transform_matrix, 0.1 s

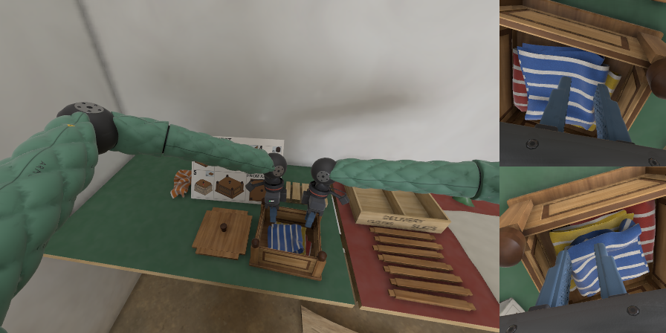R 613 -290 111, -13 15 -98, -93 33 18, 26. L 652 -169 109, -20 -2 -98, 93 -33 -18, 26. Camera 152 -17 729, 79 -10 -60, -13 -99 0
right matrix: -0.349 -0.927 -0.135 0.613 -0.933 0.329 0.148 -0.290 -0.092 0.177 -0.980 0.111; gripper: 0.026
left matrix: 0.320 0.926 -0.199 0.652 0.943 -0.331 -0.021 -0.169 -0.086 -0.181 -0.980 0.109; gripper: 0.026

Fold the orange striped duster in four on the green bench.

right matrix: -0.344 -0.935 -0.086 0.607 -0.934 0.332 0.134 -0.290 -0.097 0.126 -0.987 0.136
left matrix: 0.324 0.932 -0.160 0.649 0.941 -0.334 -0.043 -0.166 -0.094 -0.137 -0.986 0.135
